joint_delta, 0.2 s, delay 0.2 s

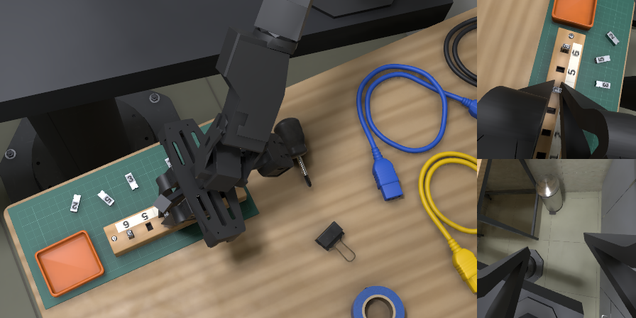R joints -30 -28 128 32 66 113, 334 -512 192, 47 29 -83, 48 -88 -4, 66. L joints 37 18 106 30 38 116, 397 140 36, 9 -46 -89, -98 -18 0, 7. Camera 651 144 944, -32 10 -94, 25 97 2

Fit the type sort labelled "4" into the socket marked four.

L500500500501499499516
